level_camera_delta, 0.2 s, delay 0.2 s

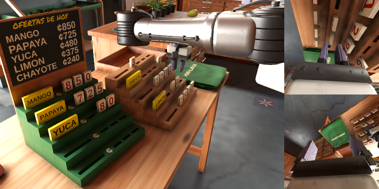R 462 144 1053, 0 100 0, -78 0 -62, 94. L 162 419 986, 0 100 0, -88 0 47, 22. Camera 573, 0 49 87, 100 -1 0

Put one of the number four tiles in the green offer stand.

R500500500500500500500 L500530500500500499500
